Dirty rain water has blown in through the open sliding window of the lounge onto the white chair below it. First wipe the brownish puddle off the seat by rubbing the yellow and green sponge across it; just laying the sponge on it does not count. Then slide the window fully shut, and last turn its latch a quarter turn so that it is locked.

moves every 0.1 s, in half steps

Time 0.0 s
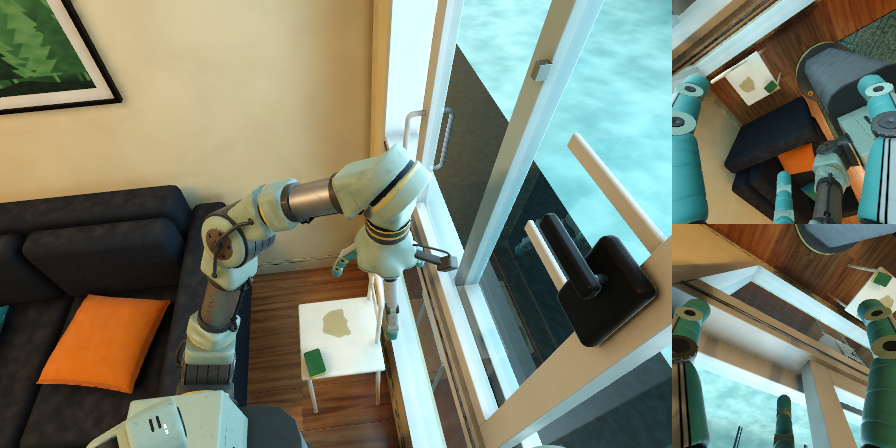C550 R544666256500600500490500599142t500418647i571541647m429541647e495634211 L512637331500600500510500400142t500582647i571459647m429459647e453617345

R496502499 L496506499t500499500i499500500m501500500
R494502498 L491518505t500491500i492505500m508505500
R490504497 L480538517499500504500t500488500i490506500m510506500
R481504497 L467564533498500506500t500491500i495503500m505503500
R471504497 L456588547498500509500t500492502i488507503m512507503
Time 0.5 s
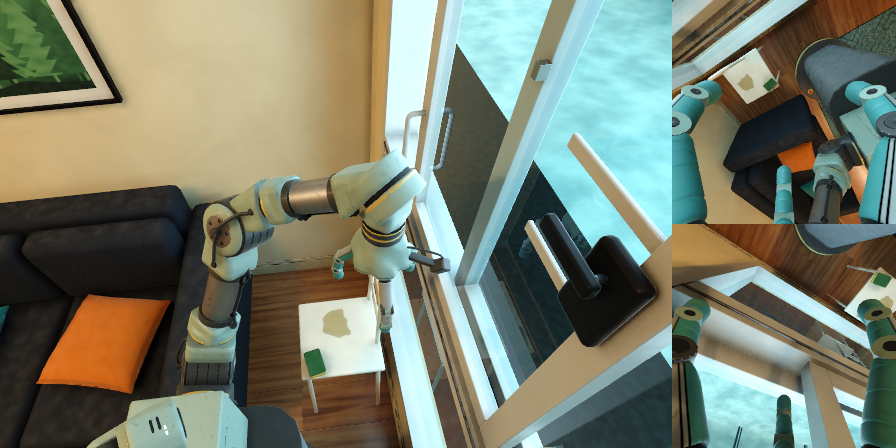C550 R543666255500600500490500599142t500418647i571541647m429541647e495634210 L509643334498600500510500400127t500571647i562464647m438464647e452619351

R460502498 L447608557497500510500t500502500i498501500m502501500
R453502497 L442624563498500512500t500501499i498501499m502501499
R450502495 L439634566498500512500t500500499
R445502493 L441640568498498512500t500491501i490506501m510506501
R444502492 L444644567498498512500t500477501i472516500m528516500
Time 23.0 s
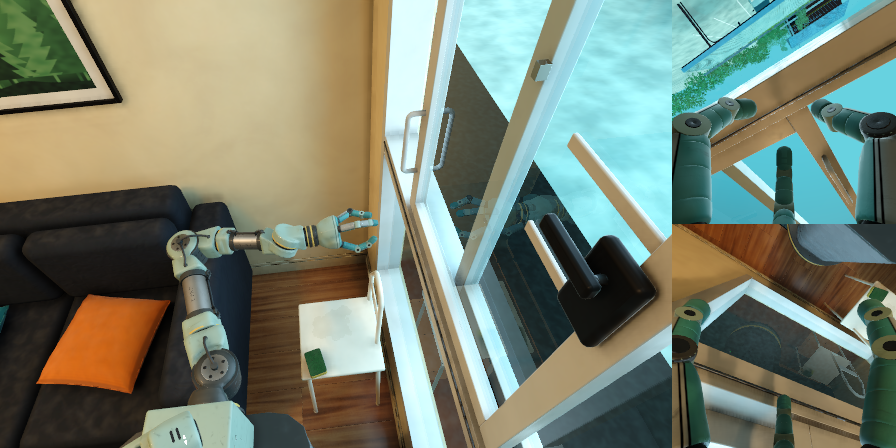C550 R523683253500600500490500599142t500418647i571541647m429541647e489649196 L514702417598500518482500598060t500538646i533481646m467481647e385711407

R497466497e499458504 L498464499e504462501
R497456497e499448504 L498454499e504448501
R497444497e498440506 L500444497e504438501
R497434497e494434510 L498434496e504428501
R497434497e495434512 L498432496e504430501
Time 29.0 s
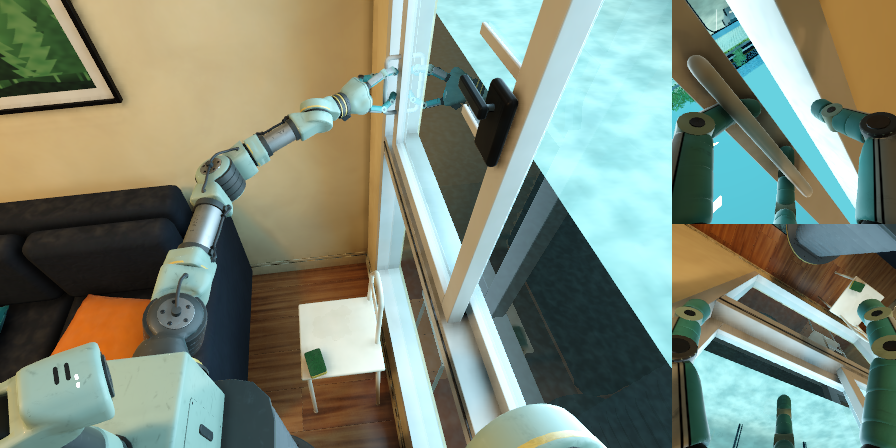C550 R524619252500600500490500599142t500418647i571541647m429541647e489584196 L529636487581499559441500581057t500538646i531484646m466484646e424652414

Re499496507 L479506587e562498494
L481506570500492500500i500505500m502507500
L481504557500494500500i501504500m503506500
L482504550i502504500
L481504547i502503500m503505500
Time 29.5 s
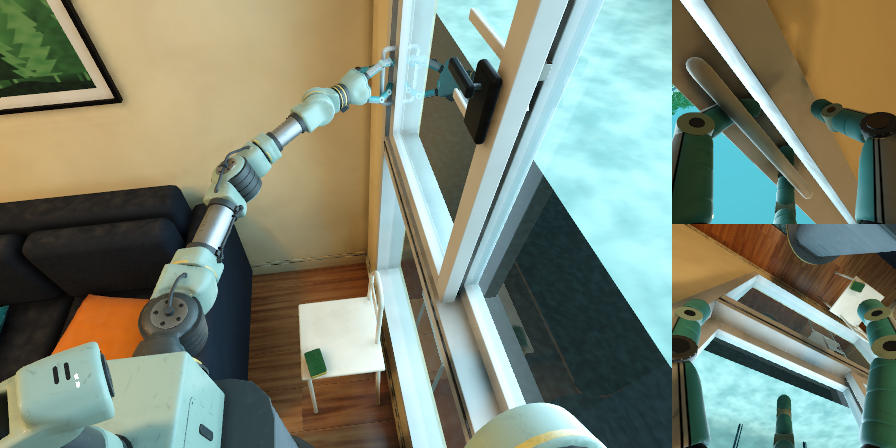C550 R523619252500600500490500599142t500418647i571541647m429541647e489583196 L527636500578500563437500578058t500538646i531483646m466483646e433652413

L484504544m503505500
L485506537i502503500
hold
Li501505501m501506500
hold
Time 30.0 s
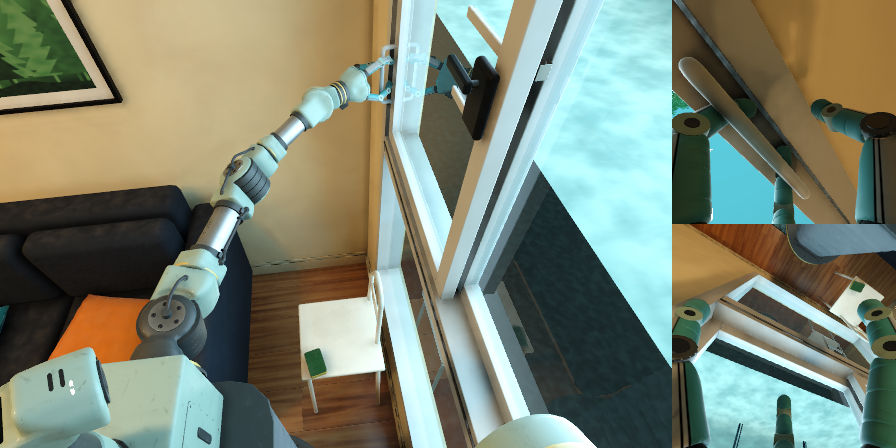C550 R523619251500600500490500599142t500418647i571541647m429541647e489584196 L527636502577499563437499577060t500538646i533481646m468481646e439652412

hold
L486508523
hold
Lm500508501
hold
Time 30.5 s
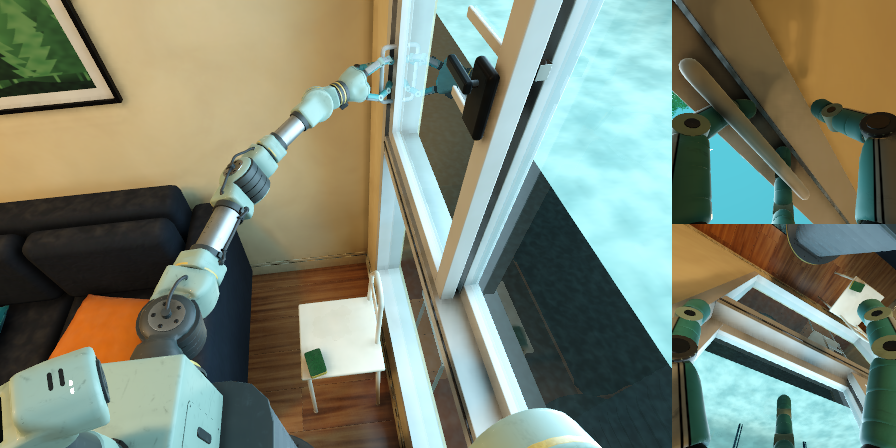C550 R523619252500600500490500599142t500418647i571541647m429541647e489584197 L527636502577500563437500577060t500538646i533480646m468480646e439652412

L488508521i501503501m499505501
L488506505t500496500i496504500m504505500
L489508488t500490498i489508498m511508498
L490508468t500485496i482512494m518513494
L489506451t500503501i501502501m499502501
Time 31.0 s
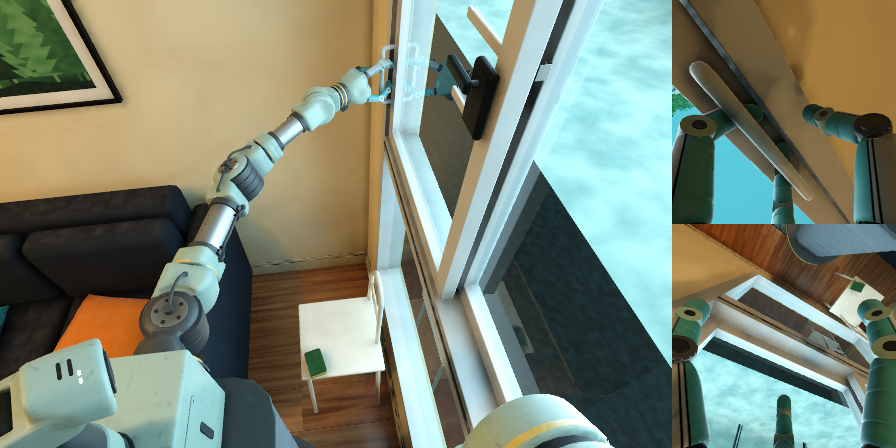C550 R524619254500600499490501599142t500418647i571541647m429541647e489584196 L527637501577500564436500577038t500526644i522485644m477485644e434652413

L477500437t500508502i507499502m493499502
R491500492 L462494424i513495504m487495504
R493502486 L451492412i507497501m494497501
L442494410i502499500m499499500
L439484407i499500500
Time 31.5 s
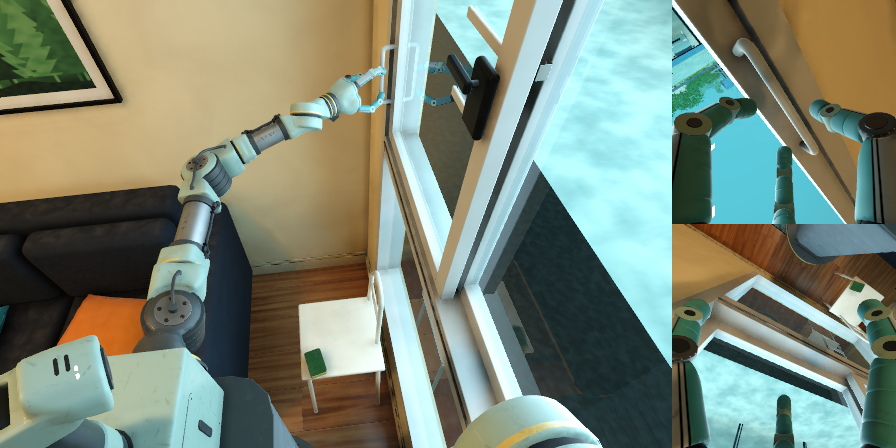C550 R523618253500600500490500599142t500418647i571541647m429541647e489584195 L519636487577500564436500577059t500536647i533481647m467481647e416650414

L439460405500506500500i499500500
L437434398500508500500
R496502502 L436416389502510501500
L438408381502510501500
L441404375503512503500e431462476
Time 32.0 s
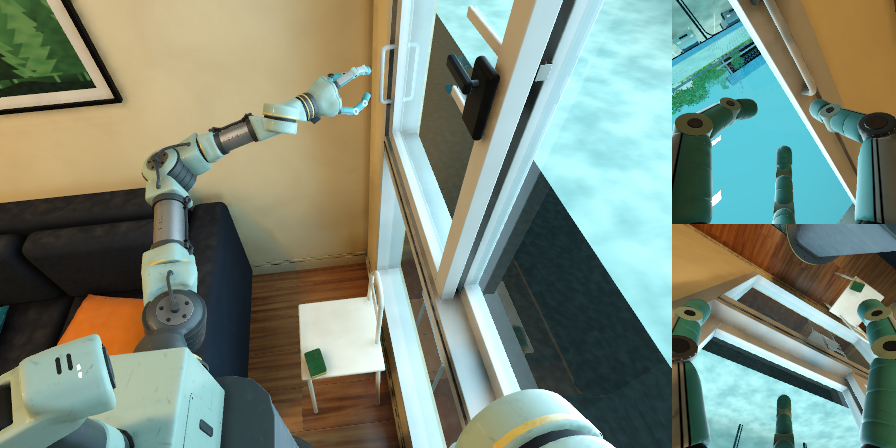C550 R523618254500600499490501599142t500418647i571541647m429541647e489584196 L508623468580500560440499580058t500537647i532481647m467481647e397643410

L448402373503514503500e441462477
L456404372503516503500
L466406370502518504500
L477408369502518504500e480456483
L491412365502522504500e501466493
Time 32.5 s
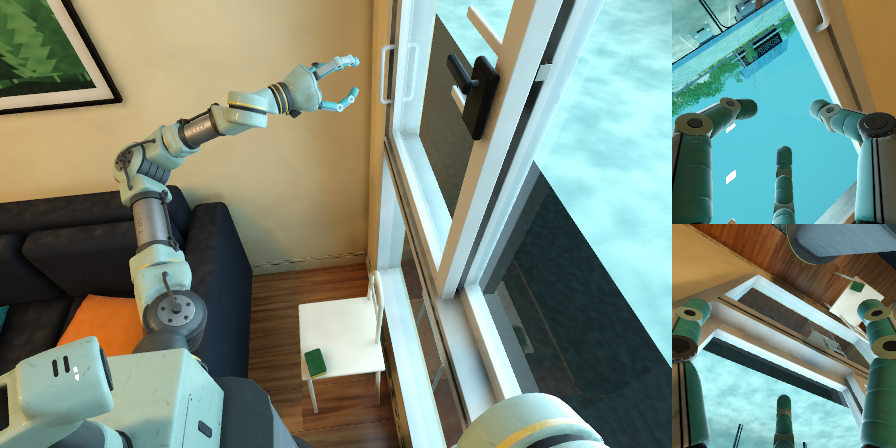C550 R523618254500600500490500599142t500418647i571541647m429541647e489584196 L501604443585502552448497585058t500537647i532481647m467481647e387635406

L505414360502524504500e521466500
L519418359502526504500e536460504
L530422361502526504500e546446502
L539428360503528503500e545430493
L544430360504528501500
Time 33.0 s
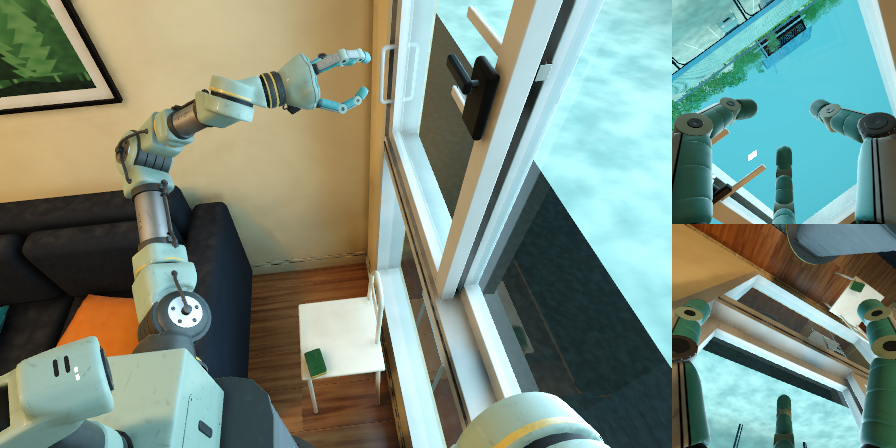C550 R523618254500600499490500599142t500418647i571541647m429541647e489584196 L506589416593504537463495593058t500537647i532481647m467481647e392626405

L546430358506528499500
L544428357508528499500
L541428354510526498500
L538428355513524497500
L533428358513524497500
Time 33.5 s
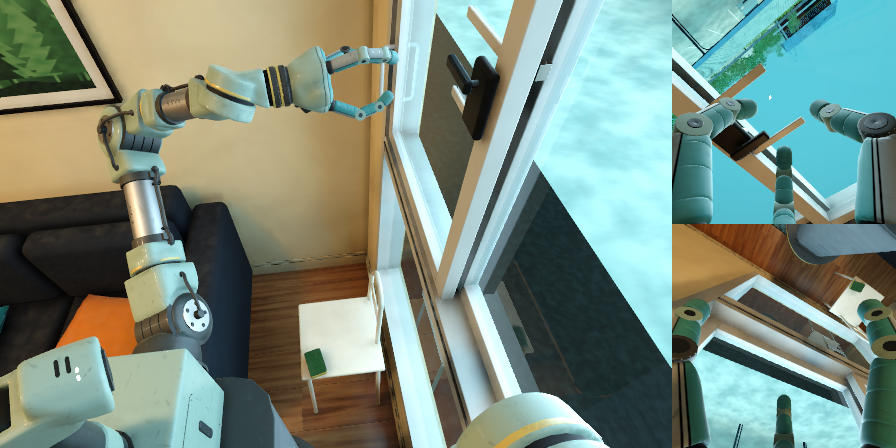C550 R523618253500600499490500599142t500418647i571541647m429541647e489584196 L515574388598502521479489597058t500537647i532481647m467481647e396606397

L529430363513522497500
L522438377510520498500
L515450398508516496500
L509466427e520458470
L503480459504506498500
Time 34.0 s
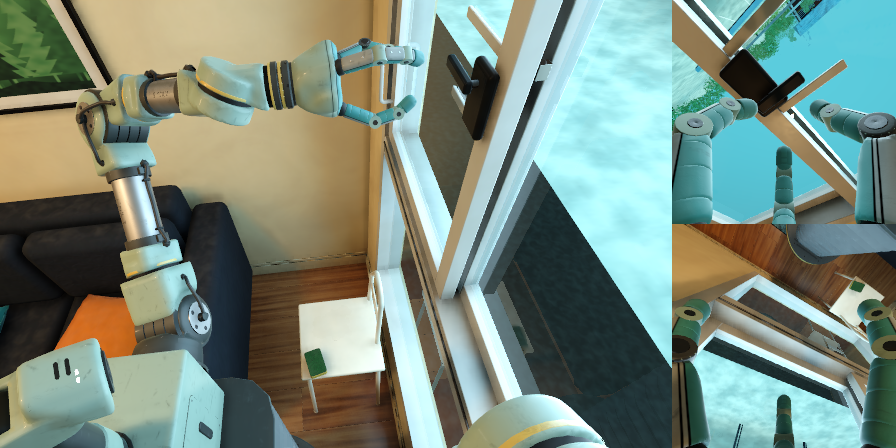C550 R523618253500600500490500599142t500418647i571541647m429541647e489584196 L519564368599500511489484598058t500537647i532481647m467481647e400591387

hold
hold
hold
hold
hold
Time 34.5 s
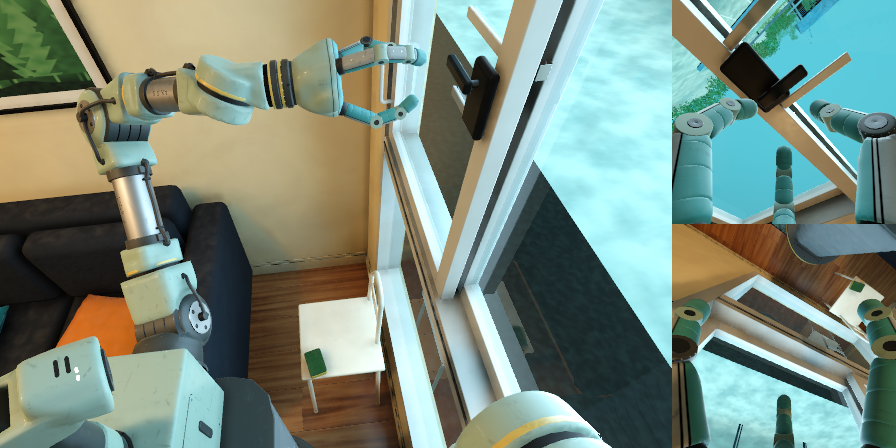C550 R523618254500600499490500599142t500418647i571541647m429541647e489584196 L520563367600500510490483598058t500537647i532481647m467481647e401590387

hold
hold
L494502495
hold
hold
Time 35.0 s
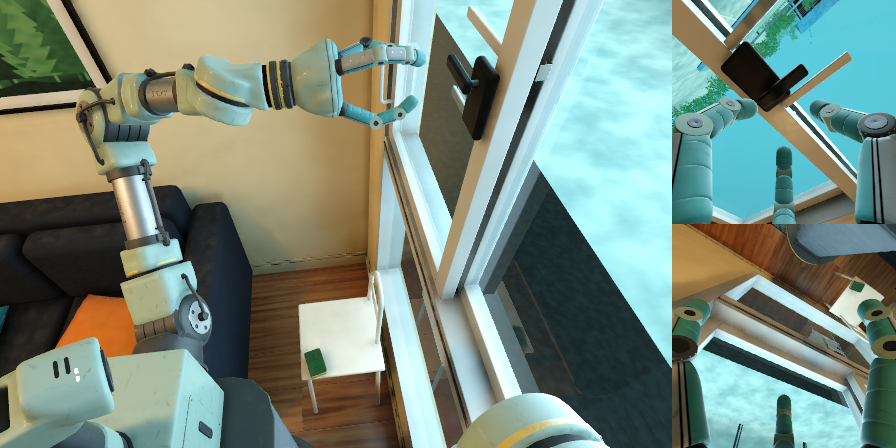C550 R523618253500600500490500599142t500418647i571541647m429541647e489584196 L520563366600500510490483598058t500537647i532481647m467481647e401590387

R497502497
L497500495
hold
hold
L523500498
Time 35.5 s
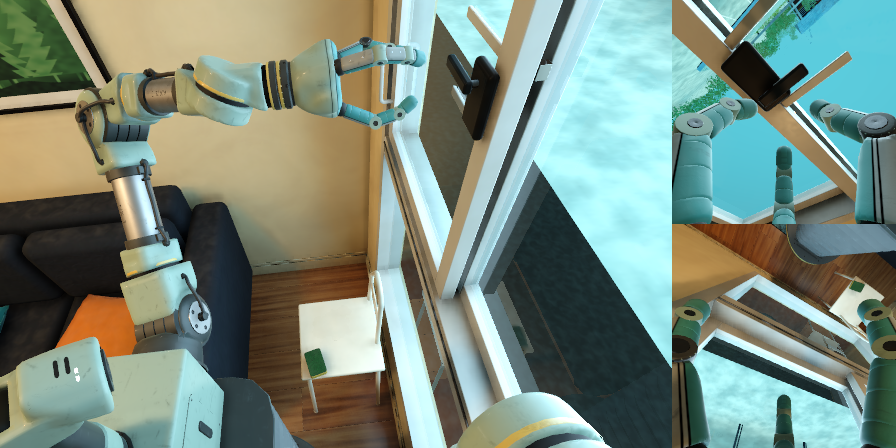C550 R523618254500600500490500599142t500418647i571541647m429541647e489584196 L520563366600500510490483598058t500537647i532481647m467481647e400590387

L548500501
L567500504
L571500502
L562500500
L552500500
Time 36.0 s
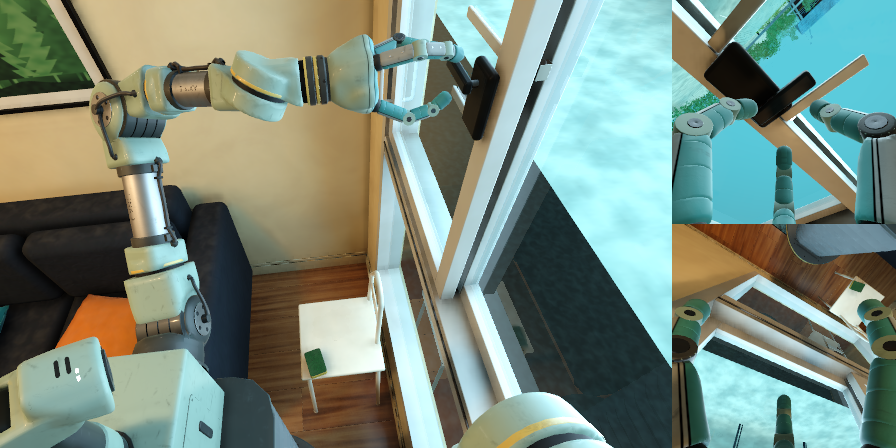C550 R524619254500600500490500599142t500418647i571541647m429541647e489584196 L532563367600500510490483598058t500537647i532481647m467481647e409586385

L544500500
L538500501498502499500
L526500501488500498500
L514502502476500498500
L504504501464500496500
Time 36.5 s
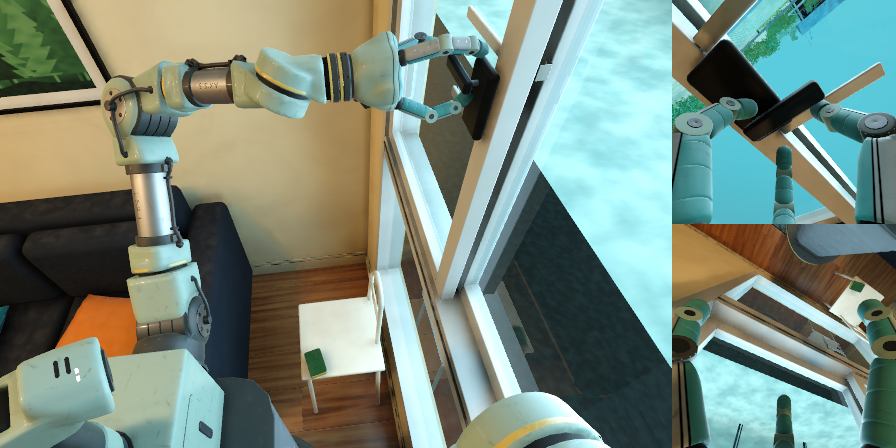C550 R523618254500600500490500599142t500418647i571541647m429541647e489583196 L538562368600500510491487599058t500537647i532482647m467481647e415584384

L499506502454500496500
L500508503447500495500
L499510504440500494500
L499516504431500495500i498499500e511514515
L499522504426500495500t500501500
